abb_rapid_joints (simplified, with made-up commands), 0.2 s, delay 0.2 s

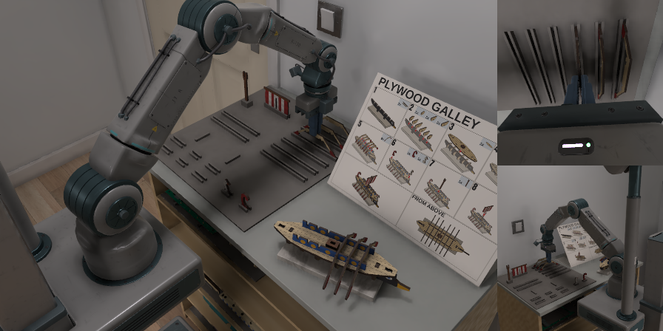R joints -3 46 -6 81 5 54 89, 663 -4 65, 0 0 -100, 100 -5 0, 4. Torso joints 529. Base. Camera -158 -674 840, 50 58 -65, 73 -68 -5
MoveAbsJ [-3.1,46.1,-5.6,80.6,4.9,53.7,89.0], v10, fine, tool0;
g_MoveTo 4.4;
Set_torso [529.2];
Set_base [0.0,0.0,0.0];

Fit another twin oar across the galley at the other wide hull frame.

MoveAbsJ [-3.2,45.3,-5.7,80.4,4.8,54.6,89.0], v20, fine, tool0;
g_MoveTo 0.0;
Set_base [0.1,0.0,0.0];
